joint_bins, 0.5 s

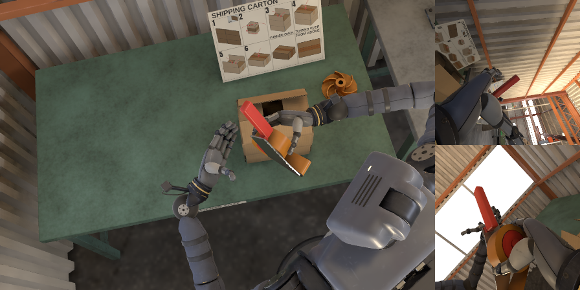R joints 40 58 -67 115 6 21 135, 425 -41 407, -31 95 0, 94 30 14, 96, tips 15 -8 123, 21 108 122, 3 108 125, -13 106 122, -28 105 101. L joints 16 30 -14 110 132 -53 46, 442 78 518, -42 -73 54, -79 59 16, 96, tips 15 36 106, 21 -130 107, 4 -131 109, -13 -131 105, -31 -125 84. Torso joints 854. Base. Camera 27 294 1674, 36 -15 -92, -62 -77 -12

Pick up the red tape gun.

129 128 128 129 128 127 128 229 128 128 128 128 128 128 128 128 128 128 128 128 128 128 128 128 128 128 128 128 128 128 255 128 128 128 128 128 128 128 128 128 128 128 128 128 128 128 128 128 128 73
